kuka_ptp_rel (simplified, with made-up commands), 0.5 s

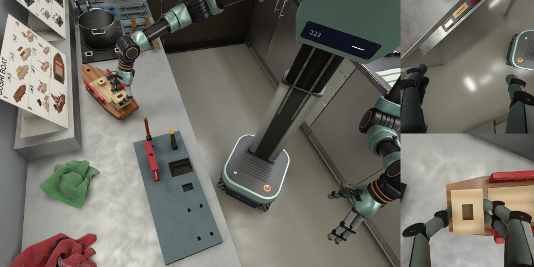R joints 1 58 57 64 -55 80, 434 -706 107, 32 -13 -94, -34 -94 1, 41, tips 0 -28 145, 12 30 147, -12 30 146. L joints 20 3 99 16 -104 10, 558 202 211, 25 -21 -94, -97 -11 -23, 126, tips 0 75 145, 12 -74 147, -12 -74 147. Torso joints 906. Base. Camera 948 -119 926, -52 -20 -83, -45 89 8

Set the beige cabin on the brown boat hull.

R: PTP_REL {A1 3.94, A2 -3.23, A3 -5.50, A4 -2.13, A5 0.73, A6 -4.07}
R: GRIP(26.5)
L: PTP_REL {A1 0.16, A2 -0.25, A3 -0.22, A4 -0.32, A5 -0.01, A6 -0.08}
